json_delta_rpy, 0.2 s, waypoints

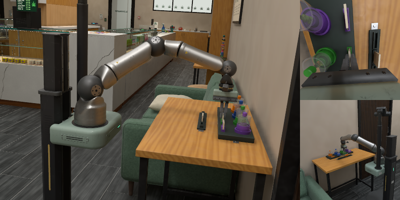R 633 191 58, 0 -9 -100, -100 -3 0, 5. Base. Camera 588 -1315 488, -20 95 -25, 97 22 6

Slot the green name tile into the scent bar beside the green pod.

{"arm": {"position": {"x": 0.3, "y": 0.0, "z": -0.4}, "rotation": {"roll": 0.2, "pitch": 0.1, "yaw": 0.5}, "grip": 0.20}}
